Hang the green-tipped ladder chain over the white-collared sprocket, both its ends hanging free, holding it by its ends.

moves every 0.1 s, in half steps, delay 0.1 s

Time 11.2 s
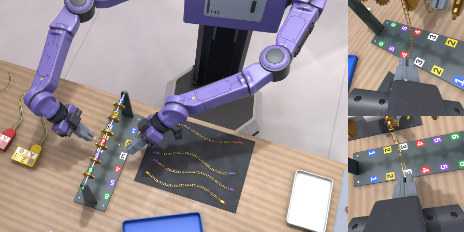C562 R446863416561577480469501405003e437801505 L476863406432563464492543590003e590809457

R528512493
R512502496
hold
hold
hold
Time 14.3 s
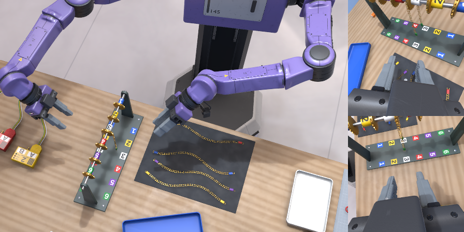C562 R428843422561576480468500405040e437795505 L499843416432563463491543590040e618794447

hold
hold
hold
hold
hold
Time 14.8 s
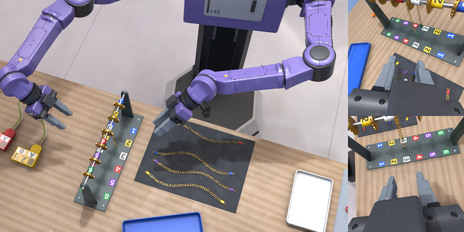C562 R428843422561576480468500405040e437795505 L499843416432563463491543590040e618794447

hold
hold
hold
hold
hold
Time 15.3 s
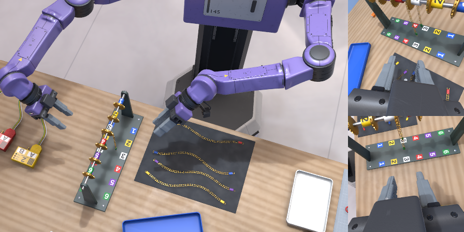C562 R428843422561576480468500405040e437795505 L499843416432563463491543590040e618794447

done
